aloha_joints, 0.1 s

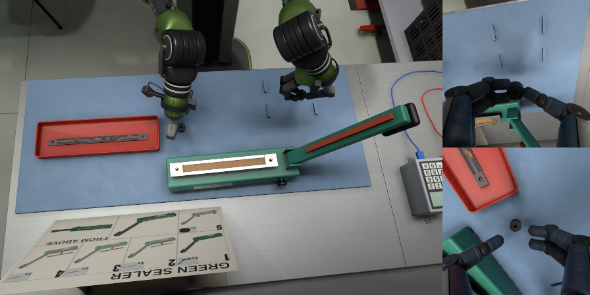R joints -17 1 99 -24 -68 -142, 521 -132 926, 0 0 -100, -95 33 0, 35, tips 0 -27 130, 12 26 131, -12 25 131. L joints -15 10 103 -42 -108 -104, 514 176 1008, -1 -1 -100, 23 97 -1, 16, tips 0 18 129, 12 -16 130, -12 -15 130. Torso joints 757. Base. Camera 877 -109 1756, -31 9 -95, 10 99 6
[-0.265, 0.169, 1.796, -0.738, -1.893, -1.809, 0.13, 0.000, 0.018, 0.129, 0.012, -0.016, 0.130, -0.012, -0.015, 0.130, -0.293, 0.020, 1.736, -0.419, -1.192, -2.473, 0.28, 0.000, -0.027, 0.130, 0.012, 0.026, 0.131, -0.012, 0.025, 0.131, 0.757, 0.000, 0.000, 0.000]

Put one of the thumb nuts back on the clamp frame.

[-0.265, 0.169, 1.796, -0.738, -1.893, -1.809, 0.01, 0.000, 0.010, 0.126, 0.012, -0.009, 0.127, -0.012, -0.010, 0.128, -0.294, 0.024, 1.709, -0.424, -1.171, -2.462, 0.29, 0.000, -0.027, 0.130, 0.012, 0.026, 0.131, -0.012, 0.026, 0.131, 0.757, 0.000, 0.000, 0.000]
